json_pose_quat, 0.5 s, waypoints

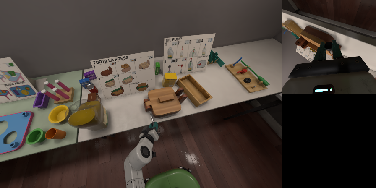R 599 72 72, 55 -52 -65, 3 79 -61, 24. Base. Camera 506 179 680, 47 -12 -87, -25 -97 0
{"arm": {"position": [0.599, 0.072, 0.072], "rotation": [0.276, -0.080, 0.906, -0.312], "gripper": 0.024}, "base": [0.000, 0.000, 0.000]}

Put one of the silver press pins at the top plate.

{"arm": {"position": [0.608, 0.075, 0.057], "rotation": [0.278, -0.095, 0.897, -0.329], "gripper": 0.000}}
